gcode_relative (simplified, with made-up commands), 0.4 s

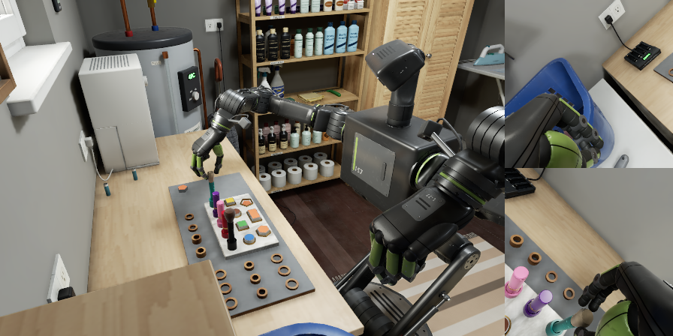R 547 -221 151, -2 1 -100, 99 11 -2, 24, tips 13 26 123, 24 64 125, 6 66 125, -10 43 56, -22 41 51. L 477 420 305, 1 1 -100, -98 19 0, 0, tips 15 -41 123, 24 -49 125, 6 -50 125, -10 -41 61, -22 -40 55. Camera 786 659 674, -34 -80 -49, -91 41 -3

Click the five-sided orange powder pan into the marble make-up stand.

T1 G91 G1 X0.0 Y0.0 Z0.0 A0.0 B0.0 C0.0 S31.8
T1 M100 (thumb) 1.2 1.5 1.0
T1 M100 (index) 0.0 -1.3 0.0
T1 M100 (middle) 0.1 -0.1 1.0
T1 M100 (ring) 0.0 -0.5 3.7
T1 M100 (little) 0.3 -0.3 3.5
